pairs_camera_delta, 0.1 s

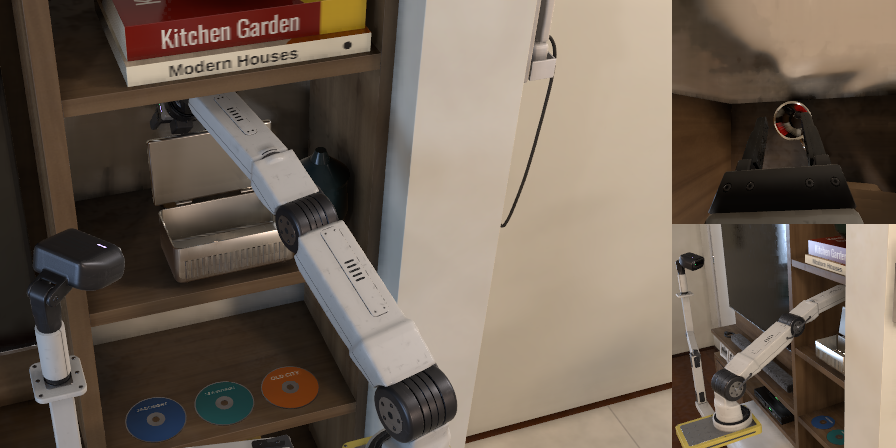R -307 -185 2023, -41 25 88, 89 -11 44, 38. Camera 1278, 4 -79 -61

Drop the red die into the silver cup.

position x=+0 y=+0 z=+0 rotation rx=+0.0 ry=+0.0 rz=+0.1
